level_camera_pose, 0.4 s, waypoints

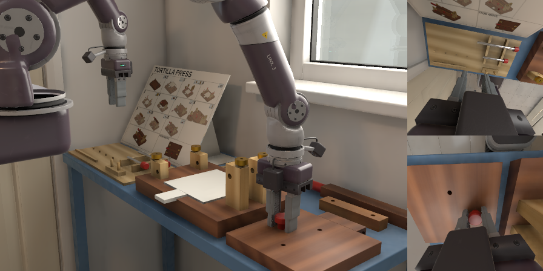R 149 373 814, 0 100 0, -71 0 70, 29. L -252 218 1311, -1 100 0, 59 0 -81, 36. Base. Camera 409, 0 24 97, 100 1 0
R537593454500600500429500570029 L437554578499600500559500419036 B500500500

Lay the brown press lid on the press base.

R537589454500600500429500570000
